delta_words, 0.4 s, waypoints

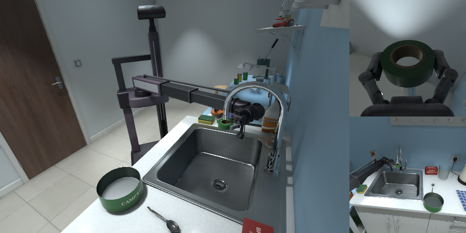R 173 343 614, -86 0 -51, 51 1 -86, 61. Camera 525, -4 43 90, 100 8 0

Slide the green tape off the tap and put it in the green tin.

R left 33 down 12 away 24 tipaway 23 tipleft 9 close 10
